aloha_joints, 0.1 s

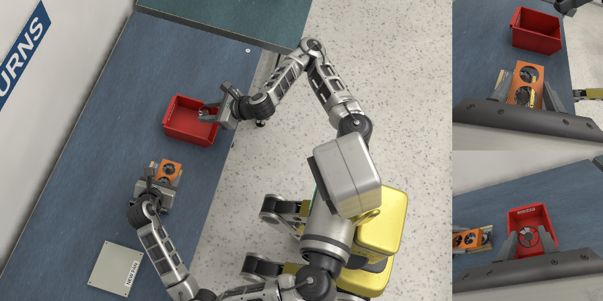R joints 79 54 -67 132 -134 89 70, 477 -183 130, 77 1 -64, 2 -100 0, 43. L joints 64 29 -52 81 -80 74 -48, 523 29 66, 2 -78 -63, -100 -3 0, 58. Torso joints 217. Base. Camera 275 449 1377, 8 -39 -92, -94 -32 6
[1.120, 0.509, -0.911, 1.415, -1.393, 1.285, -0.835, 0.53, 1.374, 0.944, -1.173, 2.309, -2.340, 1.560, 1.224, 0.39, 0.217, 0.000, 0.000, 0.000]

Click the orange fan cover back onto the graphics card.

[1.116, 0.496, -0.916, 1.376, -1.398, 1.280, -0.867, 0.36, 1.374, 0.945, -1.173, 2.309, -2.340, 1.559, 1.223, 0.23, 0.217, 0.000, 0.000, 0.000]
